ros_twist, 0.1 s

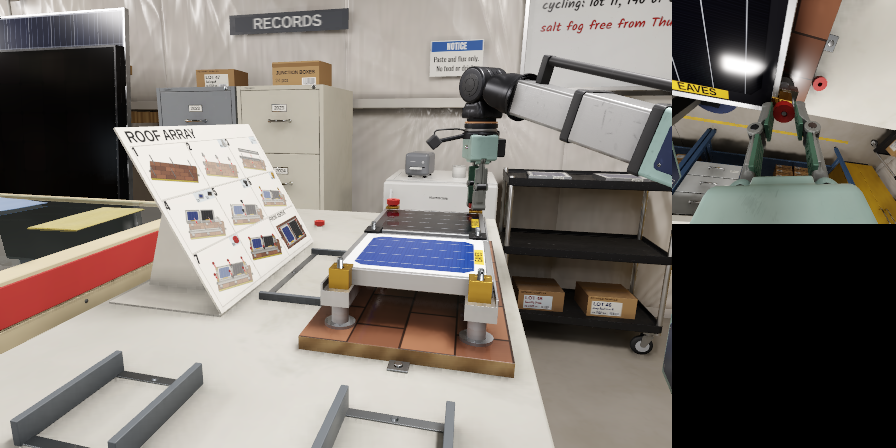R 437 511 992, 0 0 -100, 92 40 0, 26. Base. Camera -542 378 1157, 89 41 -22, 42 -91 0

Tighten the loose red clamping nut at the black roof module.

twist: {linear: {x: 0.000, y: 0.000, z: 0.000}, angular: {x: 0.00, y: 0.00, z: 0.00}}
gripper: {position: 0.044}
cmd_vel: {linear: {x: 0.000, y: 0.000}, angular: {z: 0.00}}
